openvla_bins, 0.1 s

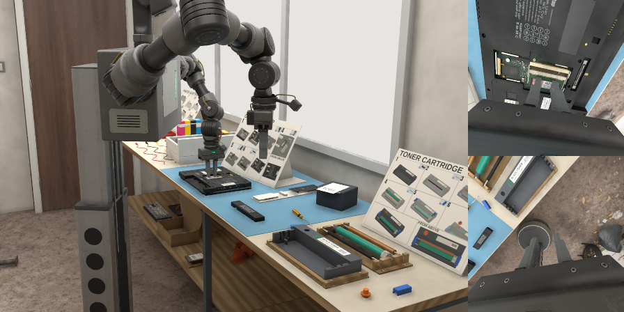R 79 -9 1354, 0 97 24, -10 24 -97, 30. L -100 81 2249, 0 97 24, -90 11 -43, 20. Base. Camera 1457, 0 -97 -24

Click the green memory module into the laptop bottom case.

128 128 128 128 128 128 71 128 129 128 128 128 128 46 128 128 128
